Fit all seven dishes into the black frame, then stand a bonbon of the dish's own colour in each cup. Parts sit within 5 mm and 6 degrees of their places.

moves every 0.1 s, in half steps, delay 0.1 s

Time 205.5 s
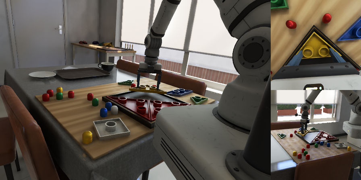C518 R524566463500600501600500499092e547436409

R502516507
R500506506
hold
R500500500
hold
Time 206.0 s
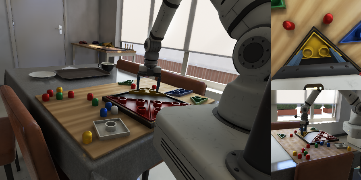C518 R524570465500600501600500498092e546438412

R500500500500500500510
R500500500500500500508
hold
hold
R500498500
R500486500
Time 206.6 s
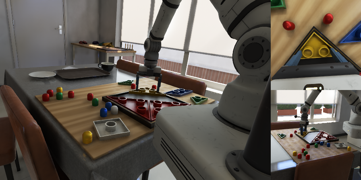C518 R524570465500600501600500498100e546438412

R503474499
R512470498500502500500
R526474495500506500460
R554486493500512500460
R579494490500516500460
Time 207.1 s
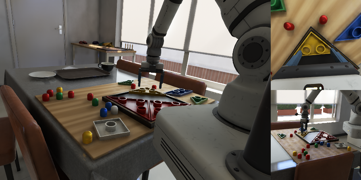C518 R527565464500600501600500496100e548435409

R601500488500522500460
R610498487500524500460
R614498484500526500467
R615500485500524500500
R615500485500524500500
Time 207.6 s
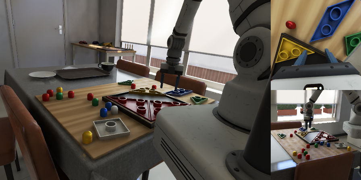C518 R553564461499600501597501476058e562430408

R615500485498524499500
R614498484498526499500
R607498486501524498500
R591500488501520498500
R568500492501514498500
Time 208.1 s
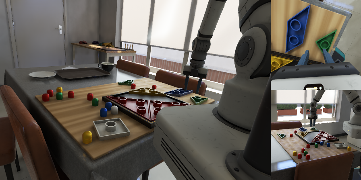C518 R582564457499600501590501456048e578428407

R540500496498508499500
R518500498
R504506500
R500510500
R500508500
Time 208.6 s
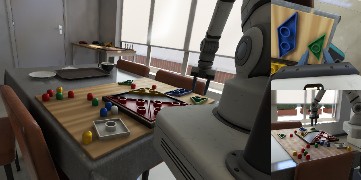C518 R589565456500600500588500452048e584428407

hold
hold
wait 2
R500506500
R498516499
R498526499
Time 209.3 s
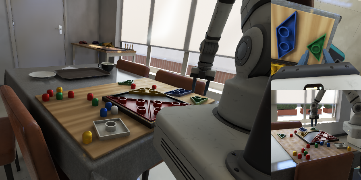C518 R589567456500600500588500452048e584429408

R500530500
R500524500
R500516500
R500508500
hold
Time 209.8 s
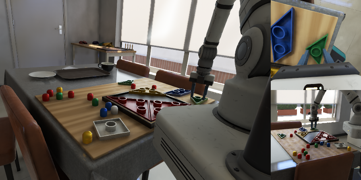C518 R589572456500600500588500452048e584432412

hold
R500498500503500499477
hold
hold
hold
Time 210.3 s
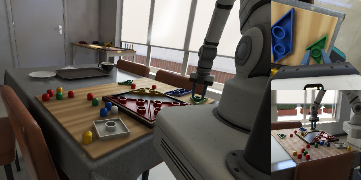C518 R589572457500600501588500452036e584432412

R501500498
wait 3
R498486499
R496470499498496499500
R488454493500484500500
R475450486500468500500
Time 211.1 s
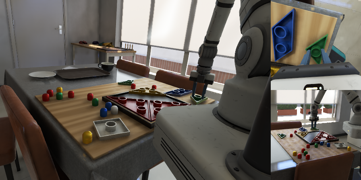C518 R589570456500600501588500452036e584431410

R458464477500448500500
R445486472498430499500
R437500469498418499500
R433500467499414502500
R434498465499414502500
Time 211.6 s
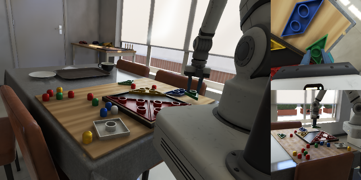C518 R578563451501600501600499499036e577425403

R434498465500416500500
R433500467500416500500
R436500466500418500500
R445498472499428502500
R456498476499442502500
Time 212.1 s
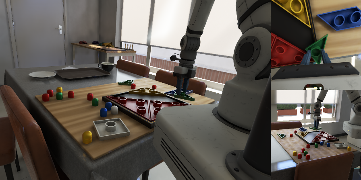C518 R561563442500600501574499568036e567422399

R473500487500464500500
R488502493500484500500
R496508499
R500512500
R500508500500500500500
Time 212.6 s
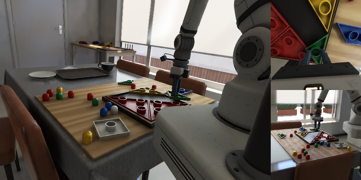C518 R554564439500600501551500586036e563422398

hold
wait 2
R500500500
hold
hold
R502504501
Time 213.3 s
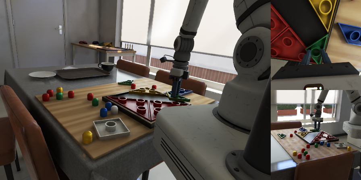C518 R554565439500600501551500586036e563423399

R501508503501500503500
R501518503
R502522501
R505522498
R508514497
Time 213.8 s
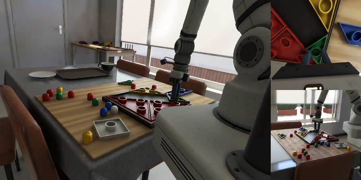C518 R555568439499600501551500586036e563425402

R508508497
hold
hold
R500502500500500500510
R500502500500500500508
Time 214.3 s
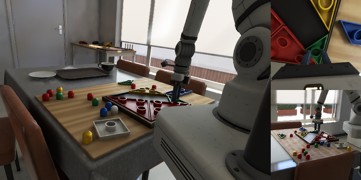C518 R556570439498600501551500586036e564426404

hold
hold
R500496500
R500484500
R501474503500500500540
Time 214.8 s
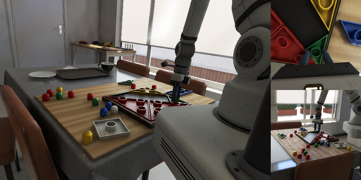C518 R556570439498600501551500586044e564426404

R505472510500502500540
R509480527501504498540
R518490552501510498540
R527496579500514500540
R536500600498518499535
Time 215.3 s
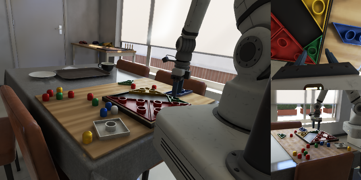C518 R558565444499600501554499584069e565424402

R538500610498520499500
R538500612500520500500
R536498606502518501500
R531500590501516498500
R524500570501512498500
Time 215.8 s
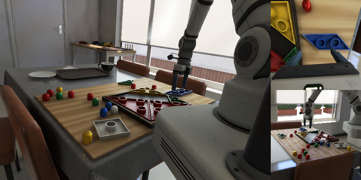C518 R567565471499600500567500574104e571433413

R514500542501508498500
R505500519
R500502504
R500506500
hold
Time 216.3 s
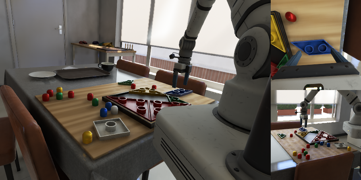C518 R570565481500600500572500570104e573438418

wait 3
R500500500
hold
hold
R500508500
R501516498
R501526498
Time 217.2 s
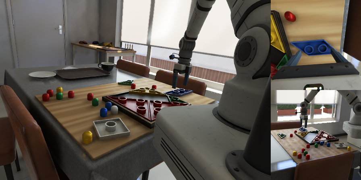C518 R570566481500600501572499570104e573439418

R500528500
R500524500
R500516500
R500508500
R500502500
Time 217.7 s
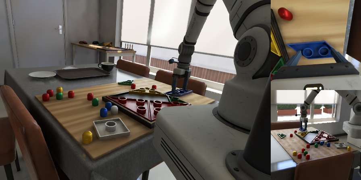C518 R570572481500600500572500570104e573442421

hold
R500498500500500500477
R500500500
hold
hold
hold
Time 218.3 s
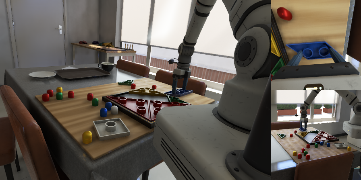C518 R570573481500600500572500570093e573443421

hold
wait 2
R498486499
R496470499
R484446492
R467436481
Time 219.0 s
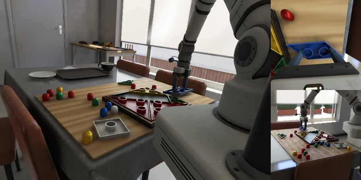C518 R570569481500600501572499570092e573441420

R441448470
R420472458
R405490452
R399496450
R398498447
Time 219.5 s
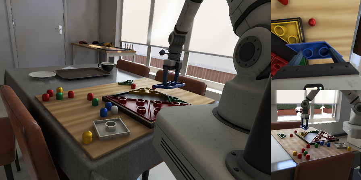C518 R552560471501600501572499570092e564432411

R398500449
R398498449
R398498447
R398498447
R398500449
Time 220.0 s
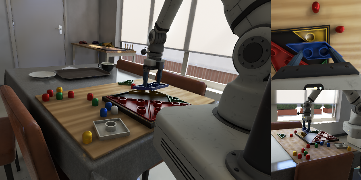C518 R525560458500600501572499570092e550430405

R399500450
R405500452
R421498460
R441500470
R466510482
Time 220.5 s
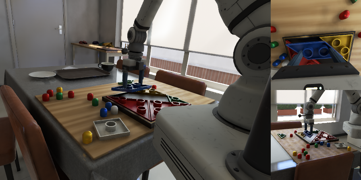C518 R502560446500600501572499570092e537430398

R486520492
R496522499
R500518500
R500510500
hold
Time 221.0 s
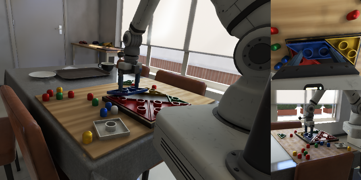C518 R499565445500600500572500570092e533433399

hold
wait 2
R500504500
R502508501
R502516501
R500522500
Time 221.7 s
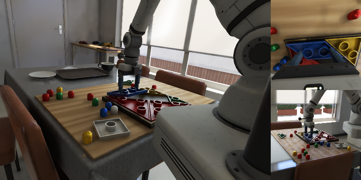C518 R499566445500600500572500570092e533434399

R496522499
R494514500
R496506499
R498502499
hold
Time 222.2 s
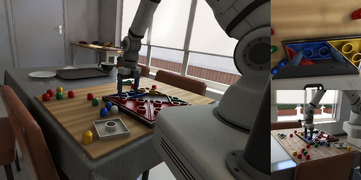C518 R498570445500600500572500570092e531437401

hold
R500500500500500500510
R500500500500500500508
hold
R500500500
R500492500
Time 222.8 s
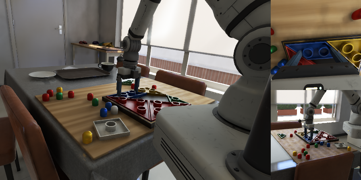C518 R498570445500600500572500570100e531437401

R500480500
R500472494
R500472485
R496478466500502500460
R492488439500502500460
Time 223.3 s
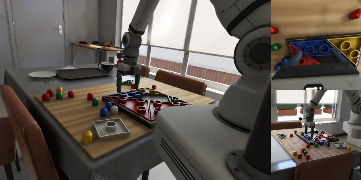C518 R498565443500600500572500570100e533434399

R489496414500502500460
R487500396500502500460
R486498389500502500460
R486498389500504500467
R486500389
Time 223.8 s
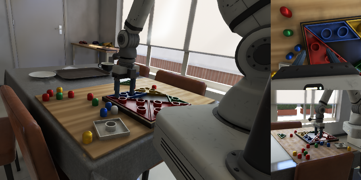C518 R495564419500600501573500568067e530427387

R486500389
R486500387498502499500
R486498387500504500500
R486500389
R484500393499502502500
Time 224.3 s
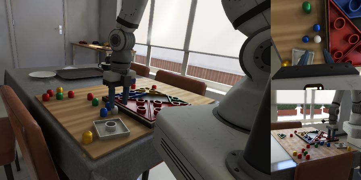C518 R491564391500600502575499566048e526422372

R488500405497502501500
R491500425
R493500452498502499500
R494500476
R498502493
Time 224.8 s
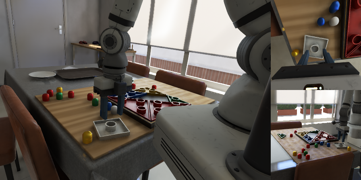C518 R489565372500600501576499565048e523421360

R501508498
R500510500
hold
hold
hold
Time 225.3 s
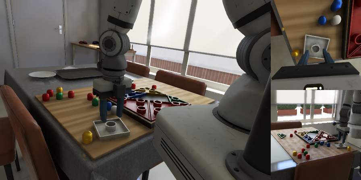C518 R488566371500600501576500565048e522422360

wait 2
R500508500
R498518499
R498528499
R498532499
R500528500
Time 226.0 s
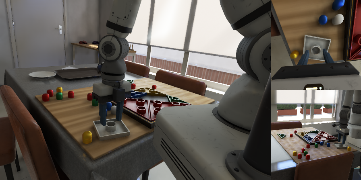C518 R488570371500600501576500565048e519424361

R500520500
hold
hold
hold
R500500500499500502477
hold
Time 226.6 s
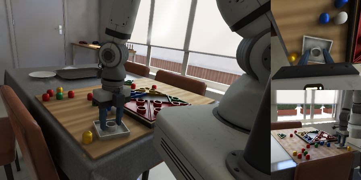C518 R488574371500600501576500565048e515427362

hold
hold
hold
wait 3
R501486503
R505468509
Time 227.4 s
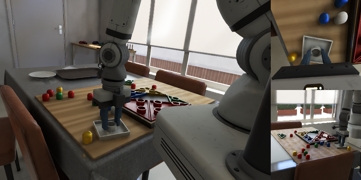C518 R488574371499600500576501565036e515427362

R518446526500504500500
R532436545501510498500
R548450570501514498500
R558472587500516500500
R563492598500518500500
